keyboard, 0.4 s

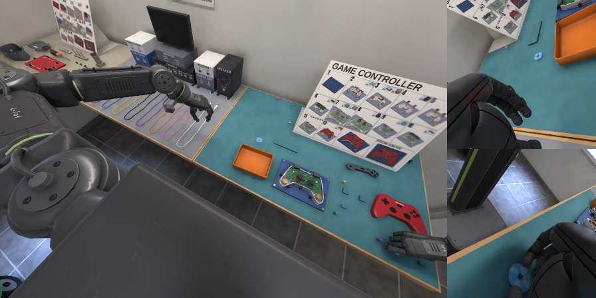R 538 568 -27, 0 100 0, -99 0 16, 15, tips 14 19 90, 14 57 91, 5 36 61, -8 34 54, -18 33 49. L -83 442 409, 0 100 0, -98 0 -19, 25, tips 12 -20 105, 20 -58 105, 5 -58 105, -8 -34 55, -18 -33 50. Base. Head 29 59. Camera 565, 0 85 52, 100 0 0

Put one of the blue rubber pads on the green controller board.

R> r5 x3 index 0 -1 1 middle 0 0 -1 ring 0 1 -1 little 0 1 -1
